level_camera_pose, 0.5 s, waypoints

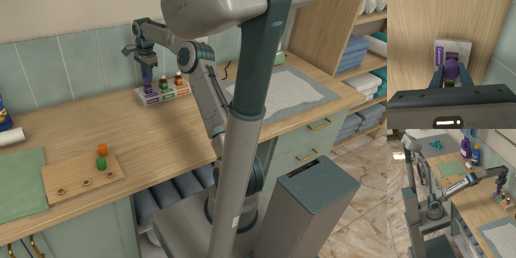R -177 669 1132, 0 100 -1, -65 1 76, 30. Base. Camera 778, 3 64 77, 100 -4 0
R456667533500600499435501576030 B500500500

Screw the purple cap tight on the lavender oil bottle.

R456667533501600500543500590001
